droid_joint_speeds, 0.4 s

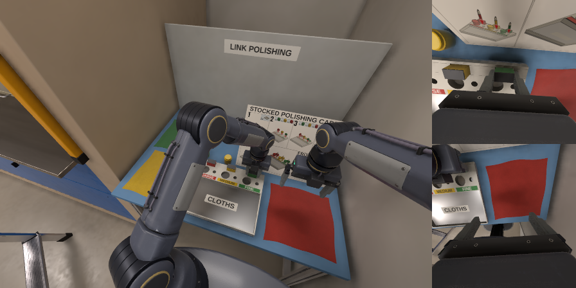R joints -38 17 -22 106 -14 64 24, 400 -141 223, 1 0 -100, 0 -100 0, 110. L joints -24 58 -5 79 -19 52 34, 529 12 48, 0 0 -100, 0 -100 0, 39. Torso joints 524. Base. Camera 49 25 718, 65 22 -73, 32 -95 0

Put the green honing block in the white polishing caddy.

[0.00, 0.00, 0.00, 0.00, 0.00, 0.00, 0.00, 0.00, 0.00, 0.00, 0.00, 0.00, 0.00, 0.01, 0.00, 0.52, 0.000, 0.000, 0.000, 0.000]
